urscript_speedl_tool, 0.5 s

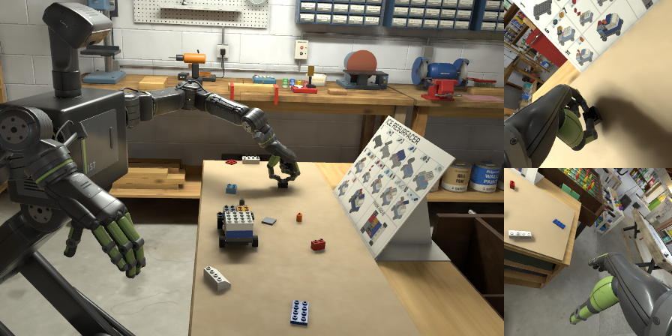R -213 375 624, 0 100 0, 97 0 -24, 96, tips 15 -12 123, 21 106 124, 4 106 125, -13 107 122, -28 104 102. L 126 534 1400, 0 100 0, -100 0 3, 8, tips 18 -30 107, 18 -62 108, 6 -44 67, -9 -40 59, -21 -40 54. Base. Camera 563, 2 33 94, 100 -5 0

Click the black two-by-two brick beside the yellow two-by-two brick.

speedl(in_tool([0.000, 0.000, 0.000, 0.00, 0.00, 0.00]), a=5) # right
rq_move(0) # right
set_thumb([0.000, 0.000, 0.000]) # right
set_index([0.000, 0.000, 0.000]) # right
set_middle([0.000, 0.000, 0.000]) # right
set_ring([0.000, 0.000, 0.000]) # right
set_little([0.000, 0.000, 0.000]) # right
speedl(in_tool([0.013, 0.005, -0.075, 0.00, 0.00, 0.00]), a=5) # left
rq_move(255) # left
set_thumb([-0.001, 0.004, 0.001]) # left
set_index([-0.002, -0.003, 0.002]) # left
set_middle([0.000, -0.002, -0.005]) # left
set_ring([-0.002, -0.002, -0.003]) # left
set_little([-0.001, -0.002, -0.004]) # left
set_base([0.000, 0.000, 0.000])
